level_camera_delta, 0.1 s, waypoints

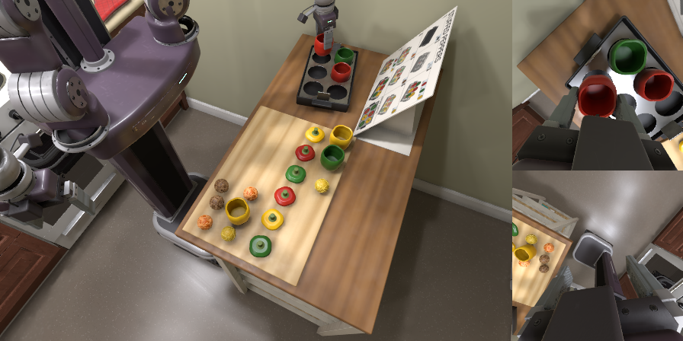R -417 529 218, 0 100 -1, -97 0 -26, 94. L 217 731 991, 13 99 4, 27 0 -96, 65. Base. Camera 846, -5 86 50, 100 6 0

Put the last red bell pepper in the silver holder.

R500500500500499500500 L499529499500500500497 B500499500
